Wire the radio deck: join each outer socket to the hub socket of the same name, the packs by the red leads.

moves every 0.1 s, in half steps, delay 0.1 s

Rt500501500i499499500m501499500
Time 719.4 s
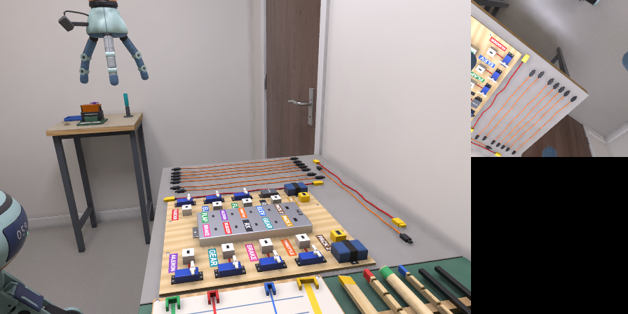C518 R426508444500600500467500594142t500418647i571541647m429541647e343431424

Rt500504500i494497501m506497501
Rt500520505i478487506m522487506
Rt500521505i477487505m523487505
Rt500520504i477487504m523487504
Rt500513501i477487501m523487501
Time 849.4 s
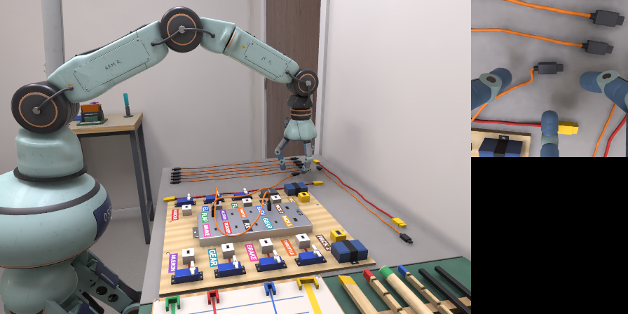C518 R545580475500600500598500479059t500452646i535521647m481512647e466484460

hold
hold
Rt500521500i497498500m508495500
Rt500517503
Rt500518502
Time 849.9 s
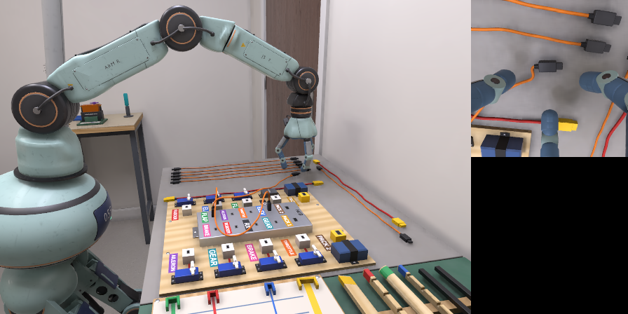C518 R545579475500600500598500479049t500461647i534520647m483510647e466483460

Rt500519500
Rt500518498
hold
hold
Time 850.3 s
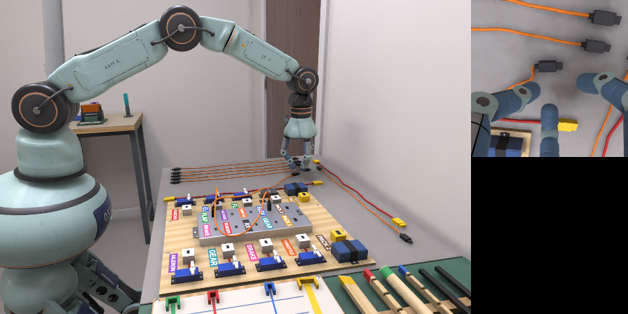C518 R545579475500600500598500479029t500484647i533519647m488507647e466484460

hold
hold
R477504497496502505500
R457508495493502508500
R460510497493502508500
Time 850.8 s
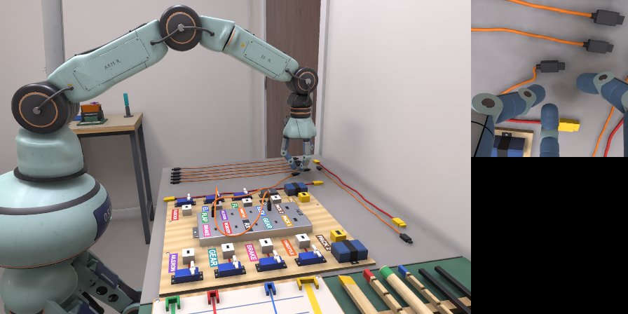C518 R543579475499600499598501478027t500487647i533519647m489507646e466483460

R475514498
R489518500497500503500
R496518500
hold
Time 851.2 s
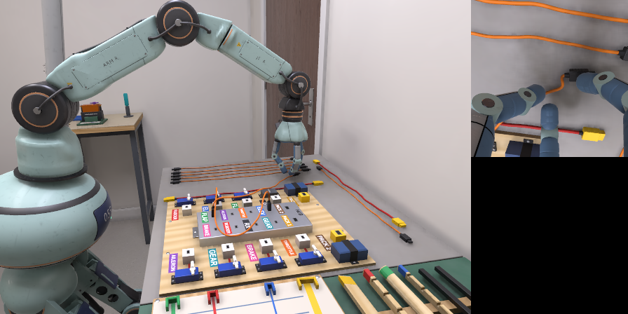C518 R537582474495600495597503477027t500487647i533519647m489507646e464481461

hold
Ri501500500
hold
R501502498i501500501
R509502495
R515502491i501500501
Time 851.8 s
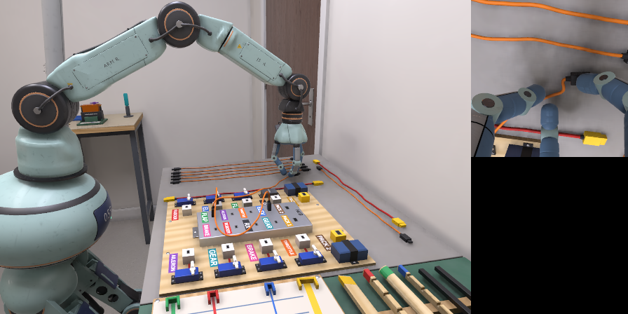C518 R537583475495600495597503477027t500487647i533519646m489507646e465481461

R518504488i501502501
R520504489i501503501
R519504490i501505501
R519502495i501508501
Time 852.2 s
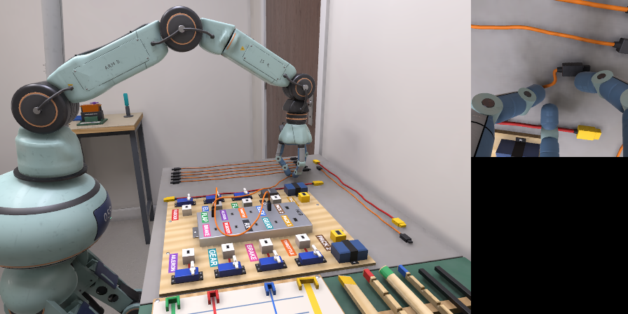C518 R540583473495600495597504477026t500487647i533517647m489507646e466484460

R517502500i501503500
R510500506i500499499
R506500511i499496499
R506500511
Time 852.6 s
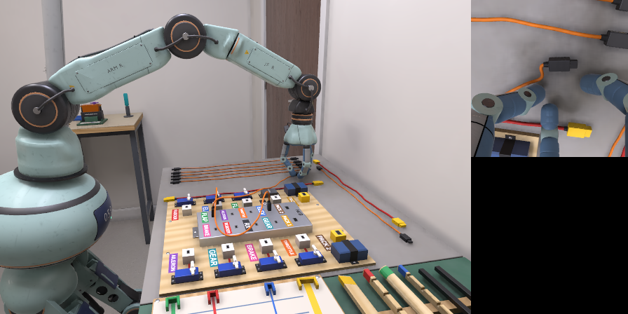C518 R543584472495600495597504477028t500487647i533522647m489507646e468488460

R506500511
R504500510i500499500
R501500507
hold
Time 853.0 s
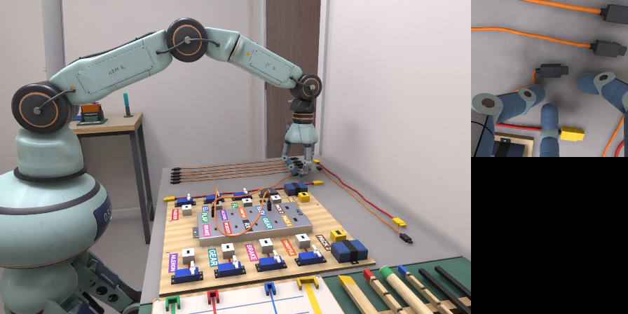C518 R545584475495600495597504477027t500487647i533519647m489507646e469490462

hold
hold
R497492507503498497500
R494484519506494496500
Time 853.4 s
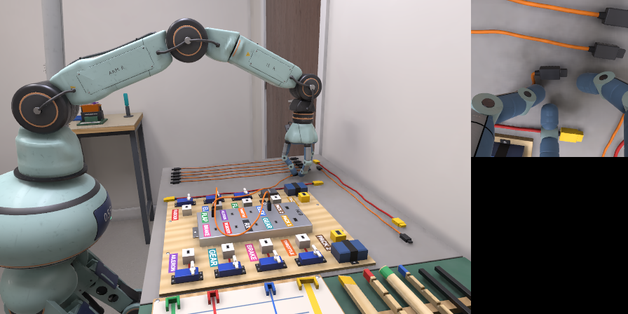C518 R545584475495600495597504477027t500487647i533519647m489507646e469490462

R491484527507492494500
R491494529507492494500
R493496519504494495500
hold
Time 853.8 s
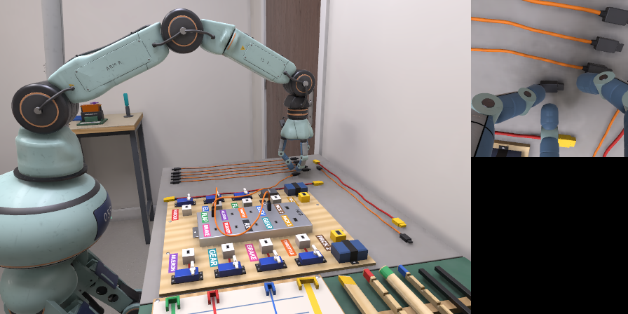C518 R543581481500600500599500483027t500487647i533519647m489507646e466485463

R500500500
hold
hold
hold
Rt500489500i489493500m490506500
